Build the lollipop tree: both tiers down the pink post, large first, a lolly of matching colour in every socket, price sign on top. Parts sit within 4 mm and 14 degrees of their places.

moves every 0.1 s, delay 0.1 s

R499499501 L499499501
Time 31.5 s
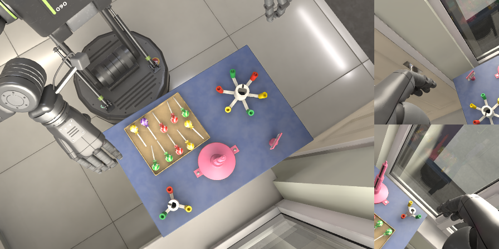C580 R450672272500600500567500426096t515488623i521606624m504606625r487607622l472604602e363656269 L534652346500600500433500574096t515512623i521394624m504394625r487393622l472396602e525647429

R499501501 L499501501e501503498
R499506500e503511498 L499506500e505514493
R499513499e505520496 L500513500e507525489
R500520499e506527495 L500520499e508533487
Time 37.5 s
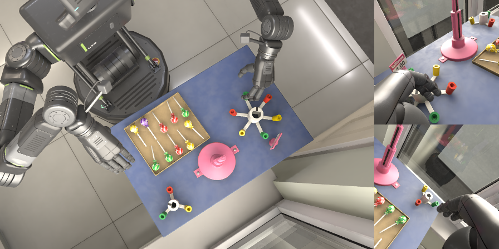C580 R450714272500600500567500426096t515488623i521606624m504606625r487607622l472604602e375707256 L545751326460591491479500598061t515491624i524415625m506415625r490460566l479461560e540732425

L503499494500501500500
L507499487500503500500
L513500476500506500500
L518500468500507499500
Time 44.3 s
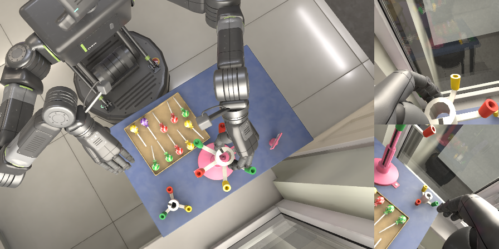C580 R449714271500600500567500426096t515488623i521606624m504606625r487607622l472604602e375707256 L524701264471591471430500572040t516482624i524427625m506427625r490457556l478458551e522695366

L500498502
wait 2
L500504503500501500500
L500512503
L500523502
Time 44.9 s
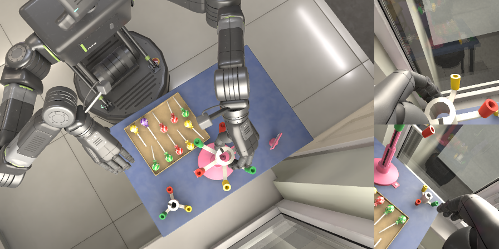C580 R449714271500600500567500426096t515488623i521606624m504606625r487607622l472604602e375707256 L524703265470591471431500573040t516482624i524427625m506427625r490457556l478458551e523697367

L500530502e510514505
L500536502
L500536502500501500500
L500536502
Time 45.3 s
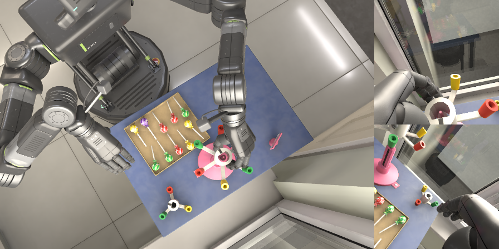C580 R449714271500600500567500426096t515488623i521606624m504606625r487607622l472604602e375707256 L524715265471591471431501573040t516482624i524427625m506427625r490457556l478458551e527702370

L500530501
L499520501
L499511502
L500507502
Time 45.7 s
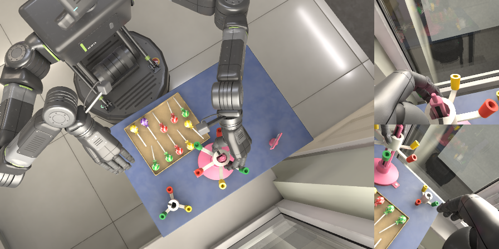C580 R449714271500600500567500426096t515488623i521606624m504606625r487607622l472604602e375707256 L524727265470591472432500573040t516482624i524427625m506427625r490457556l478458551e530709371

L500508502
L500514501
L499521501e503508502
L499528502
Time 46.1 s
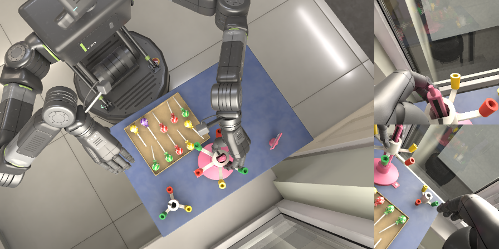C580 R449714271500600500567500426096t515488623i521606624m504606625r487607622l472604602e375707256 L524734265470591472432500573040t516482624i524426625m506427625r490457556l478458551e531713372

L500530502
L500531502
L499528502
L500520502
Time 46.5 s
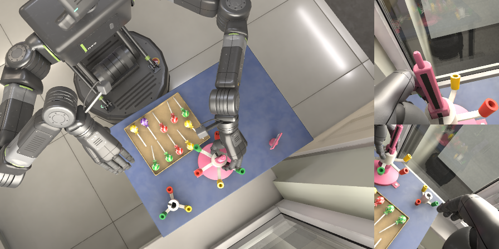C580 R449714271500600500567500426096t515488623i521606624m504606625r487607622l472604602e375707256 L524745265470591472432500573040t516481624i524426625m506426625r490457556l478458551e532717374

L500512502
hold
L499501502
hold
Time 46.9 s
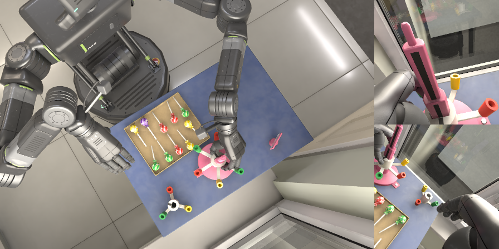C580 R449714271500600500567500426096t515488623i521606624m504606625r487607622l472604602e375707256 L524750265470591472432500573040t516481624i524426625m506426625r490457556l478458551e533721374

hold
L500498502
Lt500489498i499506499m500505499
Lt499500500i500501500m500501500
Lt500501500i500499500m500499500
Lt500502500i500499500m500499500
Lt500502500i500498500m500498500
Lt500502500i500498500m500498500
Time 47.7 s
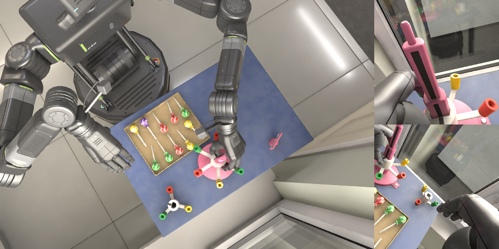C580 R449714271500600500567500426096t515488623i521606624m504606625r487607622l472604602e375707256 L524750265470591472432500573045t516484624i524423626m507424626r490457556l478458551e533721374

Lt500507500i500492500m500492500r500502504l500502503
Li500493500
Lt499504500i499496500r500502507l501502506
Ll500500504
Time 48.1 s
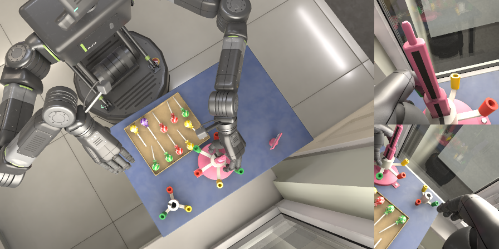C580 R449714271500600500567500426096t515488623i521606624m504606625r487607622l472604602e375707256 L524750265470591472432500573059t516490624i524416626m507416626r490459560l478460554e533721374

Lr500500504l500500502
Lr500500502l500500502
Lr500500502
hold
Lr500500501l501500501
hold
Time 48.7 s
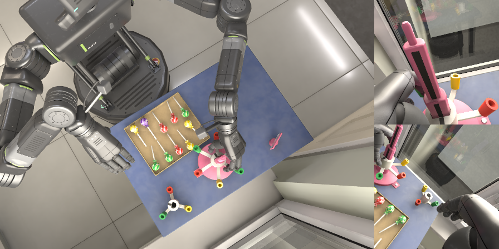C580 R449714271500600500567500426096t515488623i521606624m504606625r487607622l472604602e375707256 L524750265470591472432500573059t515490624i523416626m507416626r490459566l479460559e533721374

Rr500499500
Ri501500500m501500500r500480501l501492504 Ll500501501
Ri502500500m502500500r501448487l503463506
Ri502500500r502438457l507439486
Rr502461448l506448460
Rr502488463l504476456
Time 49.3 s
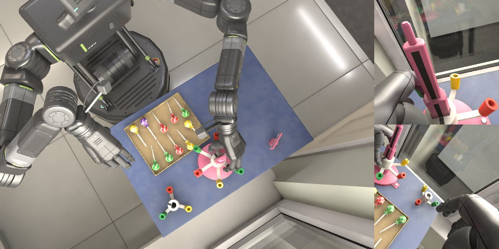C580 R449714271500600500567500426096t515488623i523605624m506606625r489543592l477550599e375707256 L524750265470591472432500573059t515490624i523416626m507416626r490459566l479461560e533721374

Rr501499488l500497472
Rr500500498l500500492
R500500501t500502501i500494501m500497500r500500497l500501496 L500498502
R504503497501500499500t500508501i500489501m500492500e496500500 L503494505
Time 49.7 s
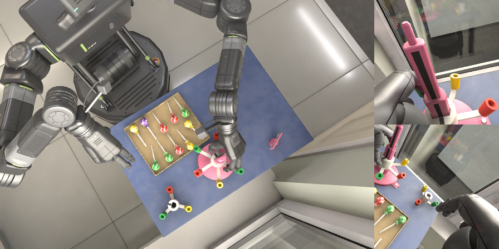C580 R449714271500600500567500426096t515488623i523605624m506606625r490540569l479538562e375707256 L524750265470591472432500573059t515490624i523416626m507416626r490459566l479461560e533721374

R508508491502501498500t500511501i500486500m500488500e491500500 L508487509
R514514483503501496500t500513501i501488500m500488500e487502500 L515478516e505489512
R519521476504502494500t500512500i501488500m500488500e489509499 L518473523
R523525471505502493500t500512500i500493500m500488500e494515498 L516473534500502499500
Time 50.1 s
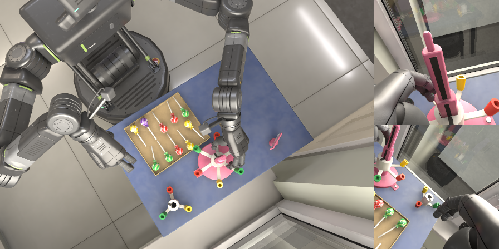C580 R454718266503600504566500425074t515501625i524588625m506592625r490540566l478539559e371708256 L528744269470591472432500573059t515490624i523416626m507416626r490459566l479461560e535717380

R525528469505502493500t500511500i500495500m501489500 L510480544501504499500
R527529468505502492500t500504500i500496500m501495500e504527496 L506483550501505499500
R527529467505503492500t500503500m500496500e507527497 L503486553501506499500
R527530467506503492500t500501500i500499500m500498500e508526498 L502489553500506499500
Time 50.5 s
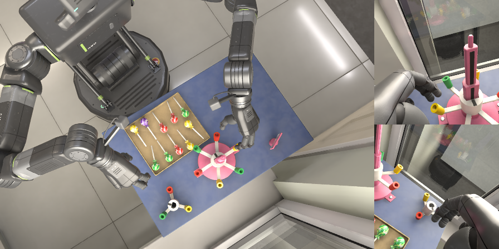C580 R465730253513598511564500423053t515512625i524580625m507581625r490540566l478539559e372718255 L533736287471592474435501576059t515490624i523416626m507416626r490459566l479461560e540716397

R527528467506502492500t500509499i499496500m500495499r500501498l500500499 L502489553498506499500
R526530467505502492500t499500500i500499500m500499500r500501500l501500500 L502491554496507499500
R526529468505503492500t499500500 L502491554494508500500
R525527470505503493500t500498500r500500501 L502491554492508500500
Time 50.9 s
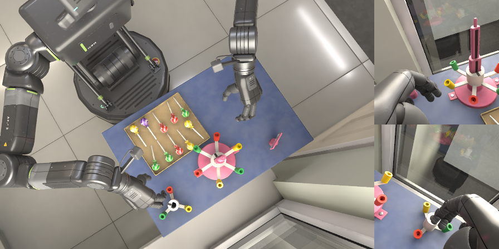C580 R476742240524595519561500421047t515516624i524578625m506578625r490541566l479539559e376726255 L534732309470591473443505582059t515490624i523416626m507416626r490459566l479461560e541719419

R522524473504502493500m500501500 L503491554490507500500
R516518480503502495500 L503491555489505500500
R510512487502501496500 L502491555488503501500
R505505494 L501490555488501501500
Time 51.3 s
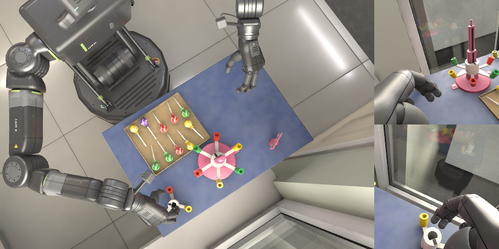C580 R485751230532592524559500419048t515515624i524579625m506579625r490541566l479539559e380731255 L535729330468587462450518585059t515490624i523416626m507416626r490459566l479461560e534722446

L501489553488498502500
L501490549489496502500
R499499500500501500500 L501491544490495502500e460498547
L501493533492496502500
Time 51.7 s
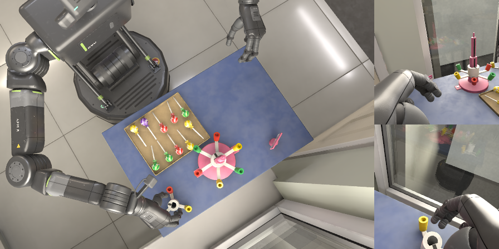C580 R486752229533591524559500419049t515515624i524579625m506579625r490541566l479539559e381731255 L536725351468579447446531579059t515490624i523416626m507416626r490459566l479461560e518721469

L500495522494498501500
L499497511
hold
hold
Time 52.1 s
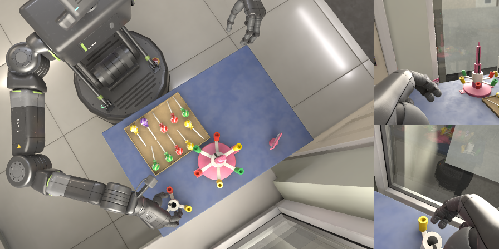C580 R486752229533591524559500419049t515515624i524579625m506579625r490541566l479539559e381731255 L536723359468574441444535575059t515490624i523416626m507416626r490459566l479461560e511721475

hold
hold
hold
R498498501 L498498499
R498497501
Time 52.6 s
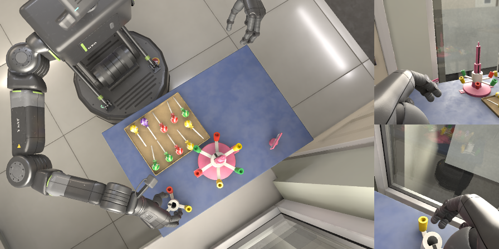C580 R486752229533591524559500419049t515515624i524579625m506579625r490541566l479539559e381731255 L536723359468574441444535575059t515490624i523416626m507416626r490459566l479461560e512721475

hold
hold
hold
R500505498
R500511496
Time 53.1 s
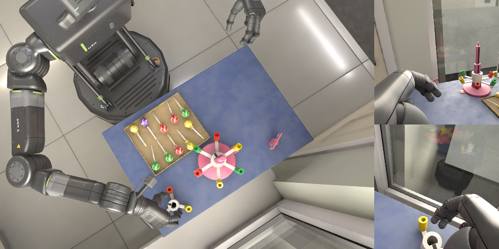C580 R486752229533591524559500419049t515515624i524579625m506579625r490541566l479539559e381732255 L536723359468574441444535575059t515490624i523416626m507416626r490459566l479461560e512721475

R501517496
R501518496
R500517498
R499513499
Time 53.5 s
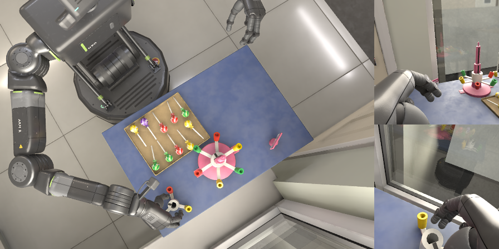C580 R486759227533591524559500419049t515515624i524579625m506579625r490541566l479539559e381734255 L536723358468574441444535575059t515490624i523416626m507416626r490459566l479461560e512721475

R499507500
hold
hold
Rt500503500i500497500m500497500
Rt500505500i500495500m500495500
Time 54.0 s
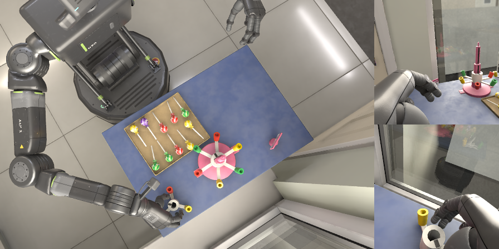C580 R486762227533591524559500419048t515515624i524579625m506579625r490541566l479539559e381736255 L536723358468574441444535575059t515490624i523416626m507416626r490459566l479461560e512721475

Ri500495500m500495500
Rt500504500i500495500m500495500
Rt500504500i500495500m500495500
Ri500495500m500495500
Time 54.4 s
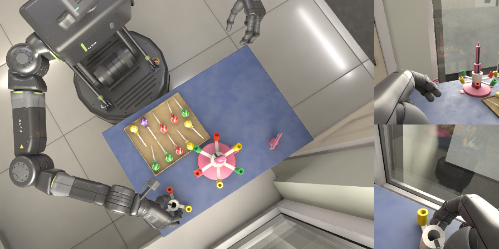C580 R486762227533591524559500419035t515521624i524571625m506571625r490541566l479539559e381736255 L536723358468574441444535575059t515490624i523416626m507416626r490459566l479461560e512721475

Rt500504500i500495500m500495500
Rt500499500i500495500m500495500
Rt500504499i500498499m500498499
Rt501513497i499496498m500496498r500500497l500500498
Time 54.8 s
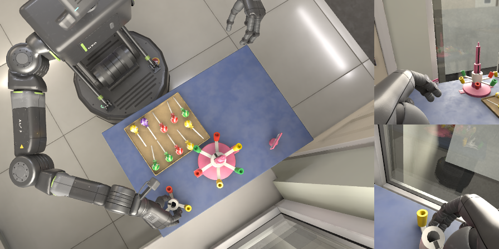C580 R486762227533591524559500419031t515521624i524567625m506567626r490541566l479539559e381736255 L536723358468574441444535575059t515490624i523416626m507416626r490459566l479461560e512721475

Rt502522495i499493498m500493497
Rt502522495i499491498m499491497r500500497l500500497
Ri498489498m499490497r500500497
Rm499489496l501500498
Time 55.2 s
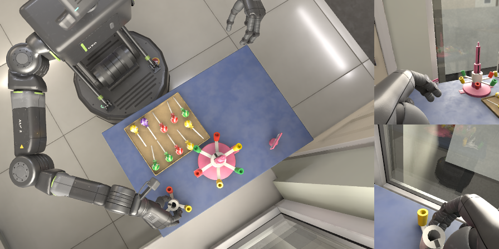C580 R486762227533591524559500419028t515524624i524568625m506568625r490540562l479540556e381736255 L536723358468574441444535575059t515490624i523416626m507416626r490459566l479461560e512721475

Rm500489496r500500497l501501498
Ri499489497r500500497l500500498
hold
Rt501521494r499501497l500500498
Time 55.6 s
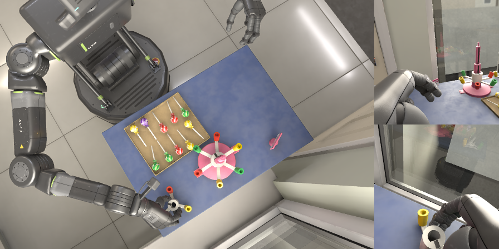C580 R486762227533591524559500419028t515524624i524567625m506568625r491540559l479540554e381736255 L536723358468574441444535575059t515490624i523416626m507416626r490459566l479461560e512721475

R499495500
R499487500
R501474503501501500500r500501499l500501499
R503461507501503499500
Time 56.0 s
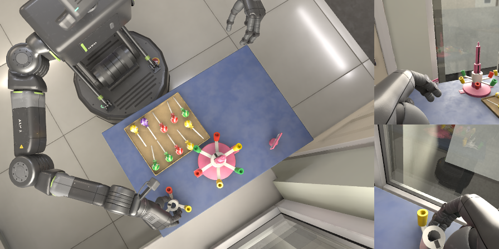C580 R486759227533591524558500419028t515524624i524567625m506568625r490541557l479540552e381735255 L536723358468574441444535575059t515490624i523416626m507416626r490459566l479461560e512721475

R509455515502507499500
R517455524502511498500r500501499l500501499
R522458530503513498500
R524458531503514499500
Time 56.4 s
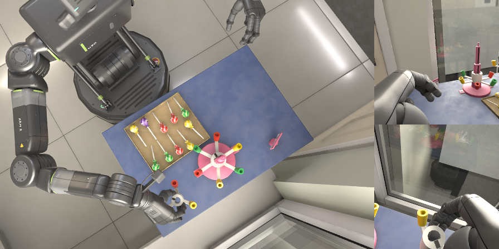C580 R492742234538590522549501413028t515524624i524567625m506568625r490542556l478542551e386727255 L536723358468574441444535575059t515490624i523416626m507416626r490459566l479461560e512721475

R525458531502515500500
R527457530501516500500
R528457528500516501500
R528457527499516502500
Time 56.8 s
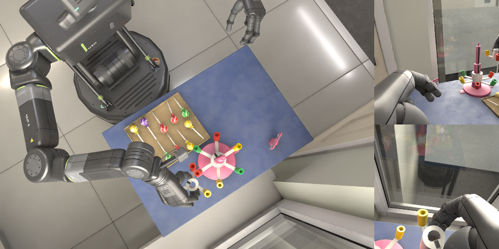C580 R505723247542589515526504404028t515524624i524567625m506568625r490543556l478542551e406713260 L536723358468574441444535575059t515490624i523416626m507416626r490459566l479461560e512721475

R528458527498517502500
R528458528498517502500
R527459528498516502500
R526461527498516502500
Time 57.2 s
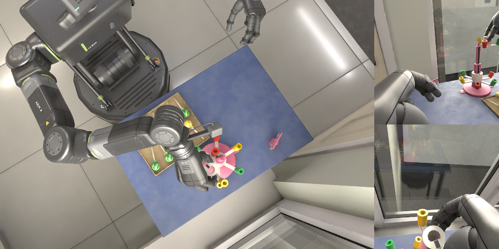C580 R517706258541591503503502400028t515524624i524567625m506568625r490543556l478542551e425697276 L536723359468574441444535575059t515490624i523416626m507416626r490459566l479461560e512721475

R519474520498514501500e532473547
R510493512499509500500e518486527
R502504503499505500500e506498509
Re504500503
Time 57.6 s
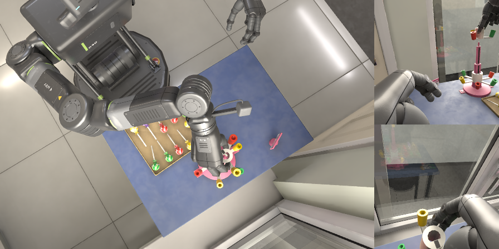C580 R523701264540592495488500401028t515524624i524567625m506568625r490543556l478542551e434690288 L536723359468574441444535575059t515490624i523416626m507416626r490459566l479461560e512721474

R499500500
R499500501
hold
R498500500
